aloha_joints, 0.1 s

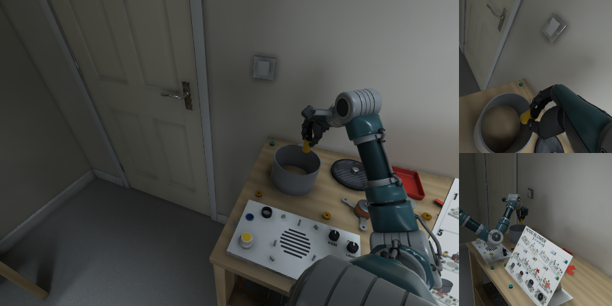R joints -19 50 64 102 46 -87 6, 317 -655 1067, 7 -4 -100, 77 -64 8, 17, tips 15 32 124, 24 65 125, 6 63 125, -10 43 56, -22 42 51. Torso joints 761. Base. Head -46 40. Camera 109 -68 1492, 53 -55 -64, -72 -69 0
[-0.324, 0.873, 1.120, 1.776, 0.801, -1.525, 0.111, 0.18, 0.015, 0.032, 0.124, 0.024, 0.065, 0.125, 0.006, 0.063, 0.125, -0.010, 0.043, 0.056, -0.022, 0.042, 0.051, 0.761, 0.000, 0.000, 0.000, -0.806, 0.697]

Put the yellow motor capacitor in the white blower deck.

[-0.343, 0.797, 1.125, 1.950, 0.832, -1.595, 0.140, 0.03, 0.016, 0.045, 0.120, 0.023, 0.056, 0.123, 0.006, 0.057, 0.123, -0.011, 0.042, 0.056, -0.021, 0.041, 0.052, 0.761, 0.000, 0.000, 0.000, -0.806, 0.697]
